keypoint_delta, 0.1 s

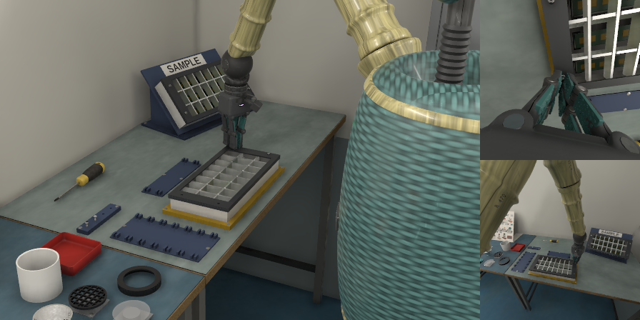R -7 719 1690, -3 100 2, -76 -1 -64, 8. Base. Camera 790, 1 42 91, 100 -2 0

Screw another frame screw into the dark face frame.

R505502502507499489510500517 B500500500
